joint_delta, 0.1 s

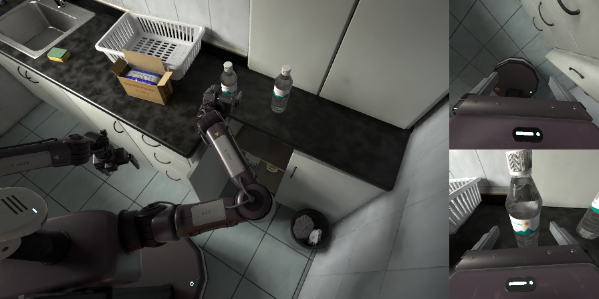R joints 33 108 -29 116 -37 -35 127, 550 -549 914, 81 -47 -35, -51 -86 0, 110. L joints 152 -6 -126 108 -27 47 -149, 369 -70 798, 0 0 -100, 0 -100 0, 110. Torso joints 460. Camera -121 -430 1665, 48 -6 -88, -23 -97 -6

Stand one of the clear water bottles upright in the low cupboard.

R484459526455503500457500 L500501500501500500500500
